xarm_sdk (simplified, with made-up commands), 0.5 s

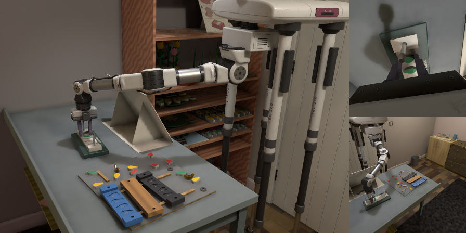R 818 -323 44, 0 0 -100, -100 -1 0, 33. Base. Camera 1135 1133 677, -45 -82 -35, -88 47 3
arm.set_servo_cartesian([817.8, -323.0, 44.5, -179.9, 0.0, -89.1])
arm.set_gripper_position(256)
base.move(0.0, 0.0, 0.0)

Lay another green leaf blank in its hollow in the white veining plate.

arm.set_gripper_position(351)
base.move(-0.1, 0.2, 0.0)
